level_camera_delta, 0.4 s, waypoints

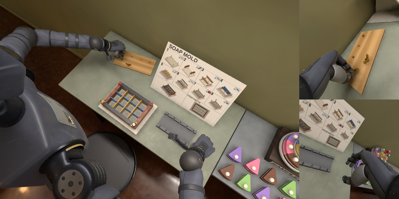R 205 855 131, -1 100 0, 75 1 66, 36, tips 15 21 125, 24 72 126, 6 72 126, -10 40 66, -21 39 59. L -167 1022 705, 6 100 4, -85 7 -53, 0, tips 15 -37 124, 17 -50 125, 6 -44 68, -10 -40 60, -21 -40 54. Base. Camera 1054, 1 93 38, 100 -1 0

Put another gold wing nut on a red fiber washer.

R500500500500501500499t500500500i500500500m500500500r500500500l500500499 L522442464499511500500t501489496i501511496m500500496r500499497l500499497 B500500500
